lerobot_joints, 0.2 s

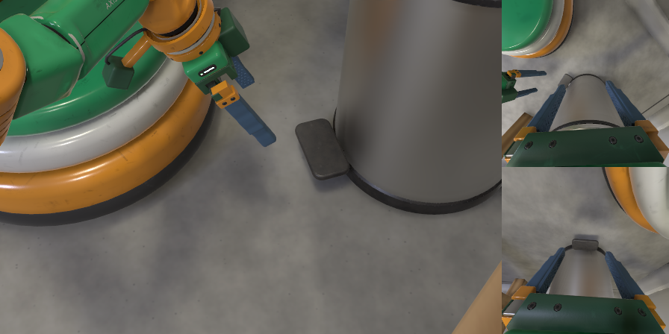R joints 70 18 -108 117 40 -65 63, 298 40 160, 26 33 -91, -76 65 2, 80. L joints 100 77 -82 134 105 -101 59, 259 234 330, 0 0 -100, 0 100 0, 80. Torso joints 141. Camera 563 -327 677, -35 46 -82, 83 56 -4
{"right_j1.pos": 70.1, "right_j2.pos": 17.7, "right_j3.pos": -107.9, "right_j4.pos": 116.8, "right_j5.pos": 39.7, "right_j6.pos": -64.9, "right_j7.pos": 63.1, "right_grip.pos": 100, "left_j1.pos": 100.4, "left_j2.pos": 77.4, "left_j3.pos": -82.1, "left_j4.pos": 134.3, "left_j5.pos": 104.5, "left_j6.pos": -101.2, "left_j7.pos": 58.5, "left_grip.pos": 100, "t1.pos": 140.5}

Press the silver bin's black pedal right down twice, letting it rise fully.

{"done": true}
